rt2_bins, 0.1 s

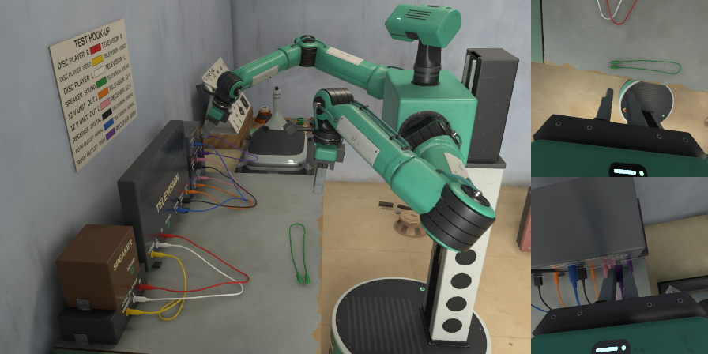R 760 -170 189, 47 0 -88, 0 -100 0, 12. L 355 370 273, 14 0 -99, 0 -100 0, 22. Base. Camera 357 1402 809, 11 -89 -44, -99 -11 -2

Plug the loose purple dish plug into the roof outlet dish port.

0 130 127 128 128 128 128 255 128 128 128 128 128 128 205 128 128 128
